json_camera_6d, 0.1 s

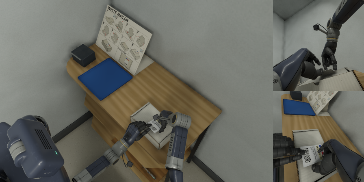R 125 181 1216, -26 66 70, 0 -73 68, 30, tips 15 15 125, 15 76 125, 6 44 74, -10 41 66, -21 39 60. L 63 187 1185, 80 -26 55, -12 82 56, 4, tips 16 -33 125, 15 -60 126, 7 -43 74, -10 -40 66, -21 -39 60. Base. Camera 2019, 0 -60 -80
{"right": {"position": [0.125, 0.181, 1.216], "rotation": [-0.965, -0.184, -0.189, 0.005, -0.729, 0.685], "gripper": 0.030, "thumb": [0.015, 0.015, 0.125], "index": [0.015, 0.076, 0.125], "middle": [0.006, 0.044, 0.074], "ring": [-0.010, 0.041, 0.066], "little": [-0.021, 0.039, 0.060]}, "left": {"position": [0.063, 0.187, 1.185], "rotation": [0.594, 0.513, -0.619, -0.122, 0.819, 0.561], "gripper": 0.004, "thumb": [0.016, -0.033, 0.125], "index": [0.015, -0.060, 0.126], "middle": [0.007, -0.043, 0.074], "ring": [-0.010, -0.040, 0.066], "little": [-0.021, -0.039, 0.060]}, "base": [0.000, 0.000, 0.000]}

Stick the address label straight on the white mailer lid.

{"right": {"position": [0.127, 0.187, 1.224], "rotation": [-0.965, -0.191, -0.178, 0.011, -0.712, 0.703], "gripper": 0.041, "thumb": [0.015, 0.016, 0.125], "index": [0.011, 0.098, 0.123], "middle": [0.006, 0.044, 0.073], "ring": [-0.010, 0.041, 0.065], "little": [-0.021, 0.039, 0.059]}, "left": {"position": [0.058, 0.170, 1.186], "rotation": [0.617, 0.519, -0.591, -0.166, 0.821, 0.547], "gripper": 0.004, "thumb": [0.015, -0.033, 0.125], "index": [0.015, -0.060, 0.126], "middle": [0.007, -0.043, 0.074], "ring": [-0.010, -0.040, 0.065], "little": [-0.021, -0.039, 0.060]}, "base": [0.000, 0.000, 0.001]}
